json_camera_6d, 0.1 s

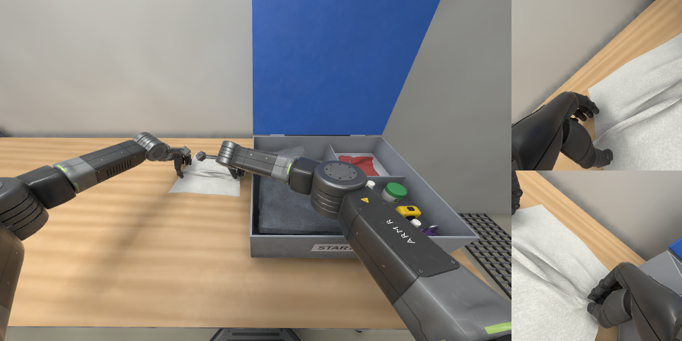R -85 16 726, 0 70 71, 7 -71 70, 0, tips 15 34 124, 22 48 125, 4 47 125, -12 47 122, -27 78 110. L -306 -7 738, 0 71 70, -8 70 -71, 66, tips 15 -6 124, 21 -87 125, 4 -88 126, -12 -88 122, -26 -86 110. Base. Head 0 38. Camera 527, 0 -72 -69
{"right": {"position": [-0.085, 0.016, 0.726], "rotation": [-0.997, -0.051, 0.053, 0.073, -0.710, 0.701], "gripper": 0.000, "thumb": [0.015, 0.034, 0.124], "index": [0.022, 0.048, 0.125], "middle": [0.004, 0.047, 0.125], "ring": [-0.012, 0.047, 0.122], "little": [-0.027, 0.078, 0.110]}, "left": {"position": [-0.306, -0.007, 0.738], "rotation": [0.997, 0.053, -0.055, -0.076, 0.700, -0.710], "gripper": 0.066, "thumb": [0.015, -0.006, 0.124], "index": [0.021, -0.087, 0.125], "middle": [0.004, -0.088, 0.126], "ring": [-0.012, -0.088, 0.122], "little": [-0.026, -0.086, 0.110]}, "base": [0.000, 0.000, 0.000], "head": [0.001, 0.665]}

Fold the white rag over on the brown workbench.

{"right": {"position": [-0.083, 0.019, 0.729], "rotation": [-0.997, -0.051, 0.055, 0.075, -0.708, 0.702], "gripper": 0.000, "thumb": [0.022, 0.081, 0.095], "index": [0.017, 0.021, 0.109], "middle": [0.005, 0.032, 0.116], "ring": [-0.013, 0.048, 0.122], "little": [-0.027, 0.077, 0.110]}, "left": {"position": [-0.305, -0.009, 0.741], "rotation": [0.997, 0.053, -0.054, -0.076, 0.700, -0.710], "gripper": 0.066, "thumb": [0.015, -0.006, 0.124], "index": [0.021, -0.087, 0.126], "middle": [0.004, -0.088, 0.126], "ring": [-0.012, -0.087, 0.122], "little": [-0.027, -0.090, 0.109]}, "base": [0.000, 0.000, 0.000], "head": [0.003, 0.664]}
